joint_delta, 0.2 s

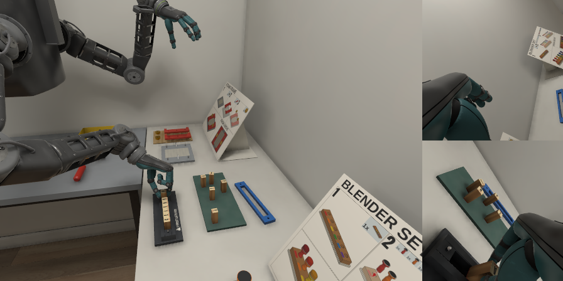R joints 20 62 -65 124 -5 -77 66, 411 -292 67, 8 -37 -92, 100 2 8, 6, tips 15 30 124, 16 57 126, 7 45 63, -11 43 55. L joints 53 14 -22 117 45 -98 -1, 529 55 497, 33 -10 -94, -60 74 -29, 96, tips 15 12 123, 21 -106 124, 4 -106 125, -13 -107 122. Torso joints 443. Base. Camera 426 -929 562, 19 88 -44, 98 -21 1

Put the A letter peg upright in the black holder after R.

R503498491492495505506494t501514496i502487495m500500500r500500500 L499500500501500500500500 B500500500
